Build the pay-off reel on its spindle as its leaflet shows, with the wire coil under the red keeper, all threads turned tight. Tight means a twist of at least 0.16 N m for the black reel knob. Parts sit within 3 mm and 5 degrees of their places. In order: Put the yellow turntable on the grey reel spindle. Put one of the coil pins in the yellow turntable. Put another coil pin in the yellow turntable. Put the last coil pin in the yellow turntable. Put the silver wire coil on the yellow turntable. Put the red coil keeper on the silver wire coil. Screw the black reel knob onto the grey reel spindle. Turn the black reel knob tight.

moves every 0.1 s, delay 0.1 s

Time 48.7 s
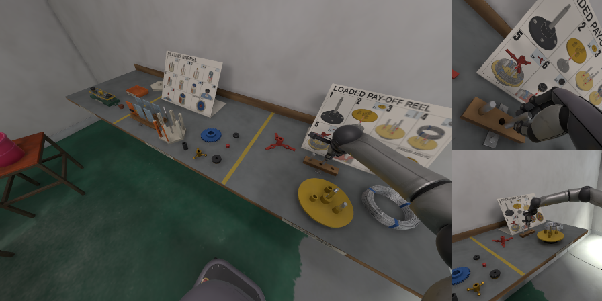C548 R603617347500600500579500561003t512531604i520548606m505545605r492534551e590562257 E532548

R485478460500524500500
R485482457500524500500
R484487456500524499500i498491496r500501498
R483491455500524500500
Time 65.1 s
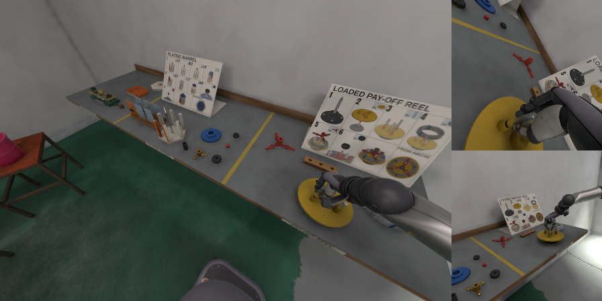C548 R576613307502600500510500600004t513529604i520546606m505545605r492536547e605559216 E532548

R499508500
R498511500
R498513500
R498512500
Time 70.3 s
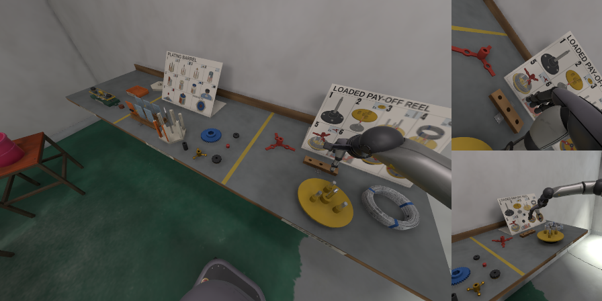C548 R594604334500600500542500591081t512491603i518588605m503588606r490585603e599554239 E532548

B499499498
B496495487
B490489469
B485482451
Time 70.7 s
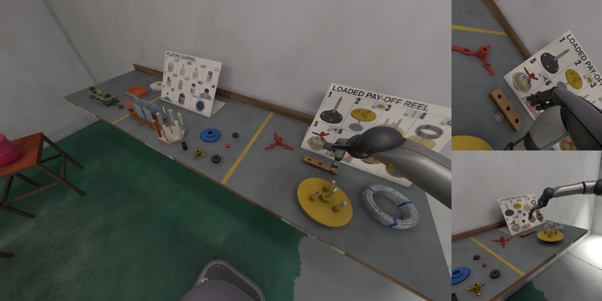C548 R594604334501600500542500591081t512490603i517589604m503589605r489590602e599554238 E532548

B481478439
B480477436
B481479441
B485483453
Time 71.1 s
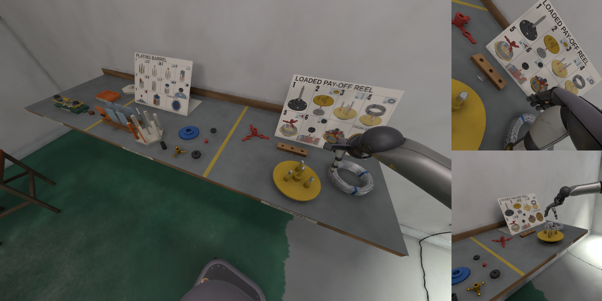C548 R594604334500600500542500591081t512490603i517589604m503589605r489590602e598554239 E532548

B491490471
hold
hold
hold
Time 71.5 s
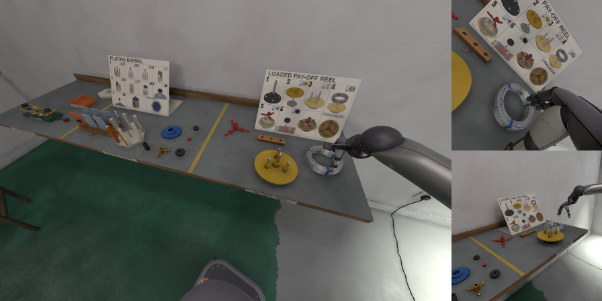C548 R594604335500600500542499591081t512490603i517589604m503589605r489590602e598554240 E532548

hold
hold
hold
hold
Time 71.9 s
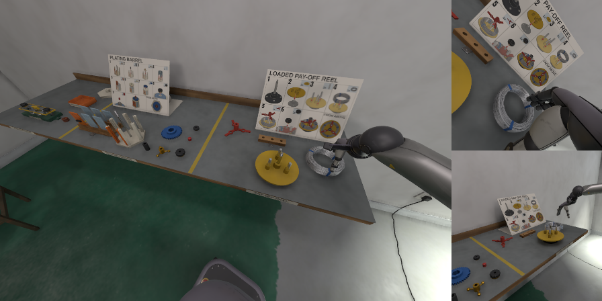C548 R594604334500600500542500591081t512490603i517589604m503589605r489590602e598554239 E532548

E499500
E484500
E456499
E421498
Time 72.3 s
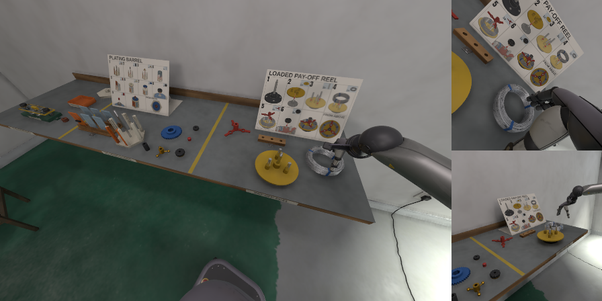C548 R593604335500600500541500591081t512490603i517589604m503589605r489590602e598554240 E531548

E393497
E381497
E389497
E416498
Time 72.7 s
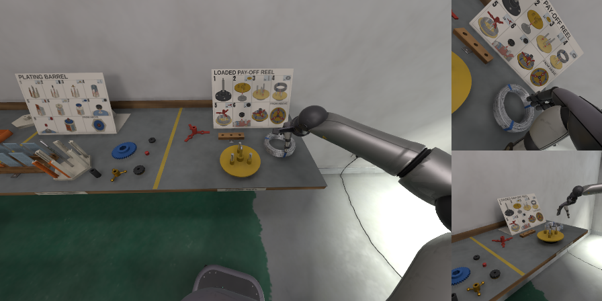C547 R549604361500600500506500600081t512490603i517589604m503589605r489590602e589554274 E510547

hold
hold
hold
hold
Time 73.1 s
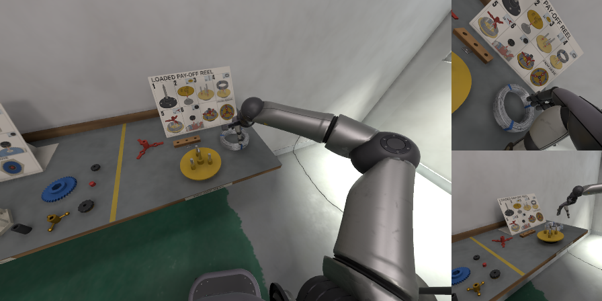C547 R510604370500600500477500597081t512490603i517589604m503589605r489590602e573554297 E494547

hold
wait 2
R498502504500501500500t500512501i500493501m500493500r500492500
R498506509500502500500t500517501i500488501m500488500r500488500
R497516518500504500500i500487501m500488500r500488500
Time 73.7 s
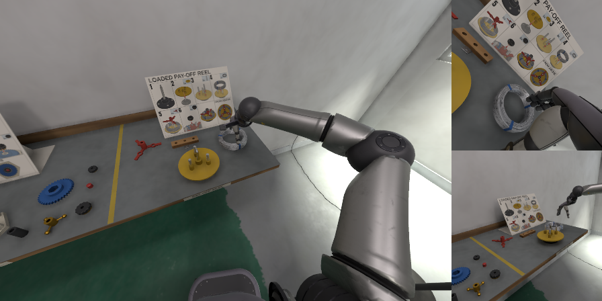C547 R509605371500600500477500597078t513495604i517585605m503586605r490586602e572554298 E493547

R496527523500505500500t500513500i500489500m500488500r500488500
R496537524500507500500t500507500i500489500m500488500r500488500
R497541521500507500500t500507500i500490500m500488500r500488500
R498537514501506500500t500503500i500501500m501500500r500495500
